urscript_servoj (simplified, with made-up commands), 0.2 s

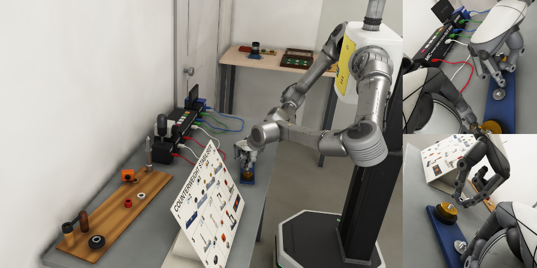R joints 30 8 -76 98 -9 -52 51, 469 214 844, 21 25 -95, 63 70 33, 0, tips 23 48 87, 19 52 135, 6 47 80, -11 43 71. L joints 17 76 -45 126 62 -38 0, 487 316 888, 0 0 -100, -61 79 0, 4, tips 16 -35 134, 17 -62 135, 7 -48 68, -11 -46 60. Torso joints 803. Base. Camera 497 1581 1703, 12 -87 -48, -99 -15 3
right: servoj([0.5294, 0.1465, -1.3190, 1.7040, -0.1635, -0.9064, 0.8856])
right: rq_move(255)
right: set_thumb([0.023, 0.048, 0.087])
right: set_index([0.019, 0.052, 0.135])
right: set_middle([0.006, 0.047, 0.080])
right: set_ring([-0.011, 0.043, 0.071])
left: servoj([0.2920, 1.3219, -0.7922, 2.1955, 1.0745, -0.6672, -0.0079])
left: rq_move(246)
left: set_thumb([0.016, -0.035, 0.134])
left: set_index([0.017, -0.062, 0.135])
left: set_middle([0.007, -0.048, 0.068])
left: set_ring([-0.011, -0.046, 0.060])
set_torso([0.803])
set_base([0.000, 0.000, 0.0000])

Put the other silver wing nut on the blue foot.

right: servoj([0.5097, 0.1412, -1.3211, 1.6629, -0.1854, -0.8660, 0.8901])
right: set_index([0.018, 0.052, 0.135])
left: servoj([0.2948, 1.3214, -0.7938, 2.1904, 1.0821, -0.6656, -0.0141])
left: rq_move(255)
left: set_thumb([0.017, -0.048, 0.130])
left: set_index([0.019, -0.049, 0.131])
set_base([0.000, 0.000, 0.0001])
